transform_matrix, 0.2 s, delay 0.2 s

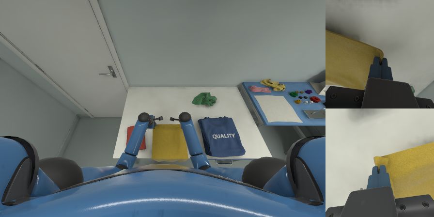R 472 -169 942, 24 -14 -96, -97 -1 -24, 3. L 470 69 941, 24 -21 -95, 97 1 25, 4. Base. Head 0 57. Camera 102 1 1757, 54 0 -84, 0 -100 0
right matrix: -0.027 -0.970 0.243 0.472 -0.990 -0.008 -0.142 -0.169 0.139 -0.245 -0.960 0.942; gripper: 0.003
left matrix: 0.045 0.969 0.242 0.470 0.978 0.007 -0.211 0.069 -0.206 0.246 -0.947 0.941; gripper: 0.004
base: 0.000 0.000 0.000
head: 0.000 1.000

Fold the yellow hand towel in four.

right matrix: -0.027 -0.970 0.243 0.471 -0.990 -0.008 -0.141 -0.170 0.139 -0.244 -0.960 0.942; gripper: 0.000
left matrix: 0.044 0.969 0.241 0.469 0.978 0.007 -0.209 0.068 -0.205 0.245 -0.948 0.942; gripper: 0.001
base: 0.008 0.000 0.000
head: 0.003 1.000
